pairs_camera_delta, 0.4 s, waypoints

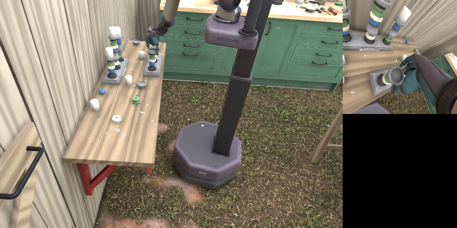R -115 -398 1491, -4 76 65, -68 -49 54, 43, tips 15 7 124, 15 87 125, 7 43 74, -10 40 66, -21 39 59. Base. Camera 1625, 6 -77 -64

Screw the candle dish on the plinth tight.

position x=-3 y=+2 z=-6 rotation rx=+2.3 ry=-43.8 rz=-35.6 grip=+1 thumb thumb_x=+0 thumb_y=+0 thumb_z=+0 index index_x=+0 index_y=+0 index_z=+0 middle middle_x=+0 middle_y=+0 middle_z=+0 ring ring_x=+0 ring_y=+0 ring_z=-1 little little_x=+1 little_y=+0 little_z=+0 | base forward=+0 left=+0 turn_left=+0.0
